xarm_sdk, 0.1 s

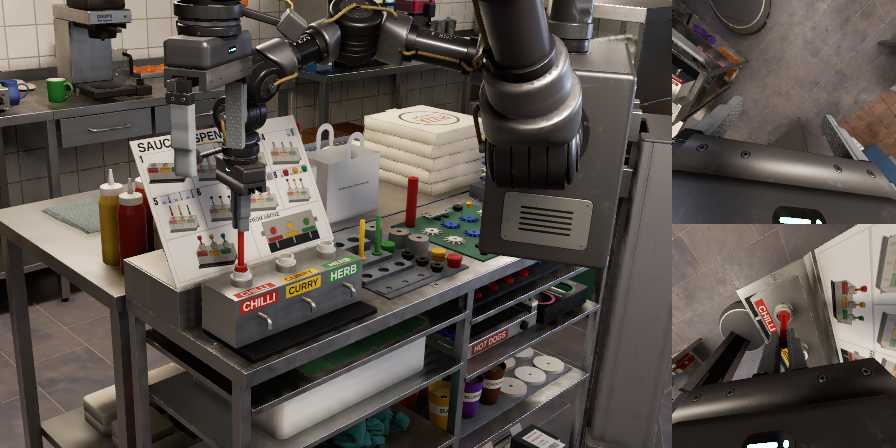R 594 -42 227, 0 0 -100, 78 -63 0, 11. L 387 501 523, 0 0 -100, 0 100 0, 110. Base. Camera 23 1252 746, 27 -90 -34, -95 -30 3
right.set_servo_cartesian([594.3, -42.3, 226.7, 179.9, 0.0, 51.0])
right.set_gripper_position(83)
left.set_servo_cartesian([386.9, 501.1, 522.9, -180.0, 0.0, 180.0])
left.set_gripper_position(850)
base.move(0.0, 0.0, 0.0)

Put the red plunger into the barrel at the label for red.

right.set_servo_cartesian([593.4, -42.7, 218.5, 179.8, 0.0, 51.0])
right.set_gripper_position(56)
left.set_servo_cartesian([386.7, 501.3, 522.8, -180.0, 0.0, 179.9])
